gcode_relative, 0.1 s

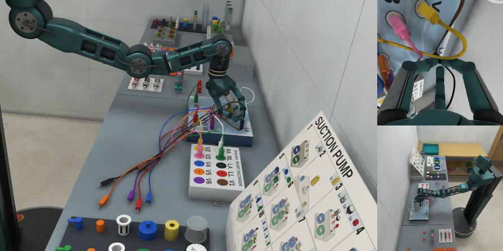R 727 -149 92, 52 -37 -77, 63 -43 64, 10, tips 0 -14 153, 11 6 153, -12 7 153. Base. Camera 242 -1289 705, 23 85 -48, 97 -22 9

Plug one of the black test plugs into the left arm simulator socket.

G91 G1 X0.0 Y-0.1 Z-1.0 A0.0 B0.0 C0.0 S0.3
M100 (thumb) 0.0 1.8 -0.1
M100 (index) -1.5 -0.9 0.1
M100 (middle) 2.1 -0.7 0.1
